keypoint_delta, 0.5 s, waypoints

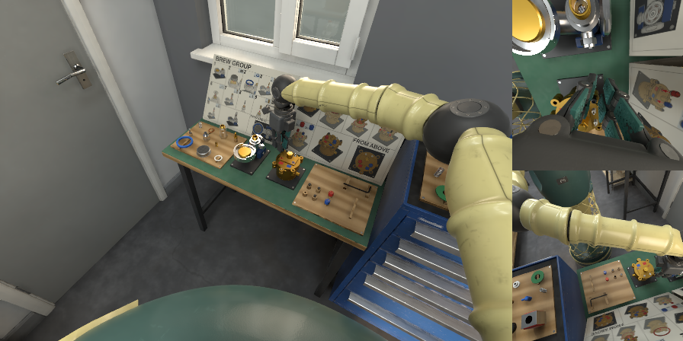R 93 631 712, 0 100 0, 81 0 59, 15. Camera 1472, 0 74 67, 100 0 0

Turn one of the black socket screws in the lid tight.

R507502504508499514491499484
